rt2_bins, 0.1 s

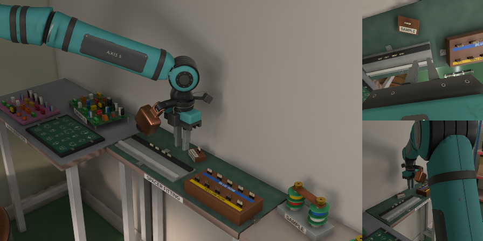R 872 114 94, -1 -1 -100, 74 -67 0, 22. Base. Camera 959 -1019 764, -7 88 -46, 100 8 1

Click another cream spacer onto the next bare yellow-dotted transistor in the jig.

0 121 137 121 128 128 128 204 128 128 128
